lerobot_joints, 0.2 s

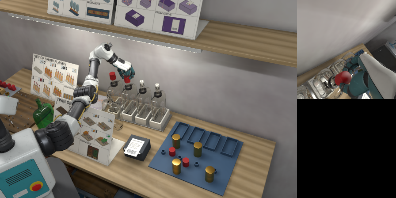R joints 71 38 30 -25 -100 82, 440 -692 308, 0 0 -100, -55 -83 0, 27, tips 14 25 124, 24 67 125, 6 68 125, -10 42 56, -22 42 51. Torso joints 381. Base. Camera -881 -136 1328, 68 -35 -65, -52 -85 -8
{"j1.pos": 70.7, "j2.pos": 38.0, "j3.pos": 29.6, "j4.pos": -25.2, "j5.pos": -100.4, "j6.pos": 82.4, "grip.pos": 28, "thumb_x.pos": 14.1, "thumb_y.pos": 25.3, "thumb_z.pos": 124.1, "index_x.pos": 23.8, "index_y.pos": 67.5, "index_z.pos": 124.9, "middle_x.pos": 6.1, "middle_y.pos": 67.7, "middle_z.pos": 125.0, "ring_x.pos": -9.8, "ring_y.pos": 42.2, "ring_z.pos": 56.0, "little_x.pos": -21.9, "little_y.pos": 41.6, "little_z.pos": 50.9, "t1.pos": 380.7, "forward.pos": 0.0, "left.pos": 0.0, "turn_left.pos": 0.0}

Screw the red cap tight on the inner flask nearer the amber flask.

{"j1.pos": 70.6, "j2.pos": 38.0, "j3.pos": 29.9, "j4.pos": -25.2, "j5.pos": -100.7, "j6.pos": 82.5, "grip.pos": 15, "thumb_x.pos": 14.1, "thumb_y.pos": 24.3, "thumb_z.pos": 124.1, "index_x.pos": 23.7, "index_y.pos": 68.5, "index_z.pos": 124.9, "middle_x.pos": 6.1, "middle_y.pos": 68.8, "middle_z.pos": 125.1, "ring_x.pos": -9.8, "ring_y.pos": 41.4, "ring_z.pos": 56.0, "little_x.pos": -21.6, "little_y.pos": 41.6, "little_z.pos": 50.9, "t1.pos": 380.6, "forward.pos": 0.0, "left.pos": -0.1, "turn_left.pos": 0.0}
